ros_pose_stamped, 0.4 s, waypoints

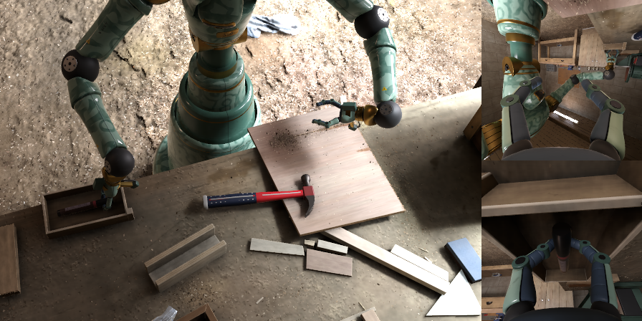R 353 -411 23, -2 -35 -93, 100 -5 0, 12, tips 0 -11 96, 0 12 96. L 340 158 151, -54 -77 -34, 82 -57 0, 44, tips 0 28 96, 0 -27 97. Camera 1051 -358 1272, -48 21 -85, 33 94 5
right_pose: {position: {x: 0.3526, y: -0.4105, z: 0.0233}, orientation: {x: 0.713, y: 0.678, z: -0.131, w: 0.124}}
right_gripper: {position: 0.0119}
right_thumb: {thumb_x: 0.0000, thumb_y: -0.0109, thumb_z: 0.0957}
right_index: {index_x: 0.0000, index_y: 0.0119, index_z: 0.0961}
left_pose: {position: {x: 0.3395, y: 0.1578, z: 0.1513}, orientation: {x: 0.726, y: 0.378, z: -0.509, w: 0.267}}
left_gripper: {position: 0.0440}
left_thumb: {thumb_x: 0.0000, thumb_y: 0.0278, thumb_z: 0.0964}
left_index: {index_x: 0.0000, index_y: -0.0271, index_z: 0.0970}

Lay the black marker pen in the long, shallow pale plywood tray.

right_pose: {position: {x: 0.3523, y: -0.4100, z: 0.0213}, orientation: {x: 0.713, y: 0.678, z: -0.130, w: 0.124}}
right_gripper: {position: 0.0000}
right_thumb: {thumb_x: 0.0000, thumb_y: -0.0089, thumb_z: 0.0947}
right_index: {index_x: 0.0000, index_y: 0.0085, index_z: 0.0946}
left_pose: {position: {x: 0.3394, y: 0.1578, z: 0.1513}, orientation: {x: 0.726, y: 0.378, z: -0.509, w: 0.267}}
left_gripper: {position: 0.0447}
left_thumb: {thumb_x: 0.0000, thumb_y: 0.0279, thumb_z: 0.0963}
left_index: {index_x: 0.0000, index_y: -0.0282, index_z: 0.0967}
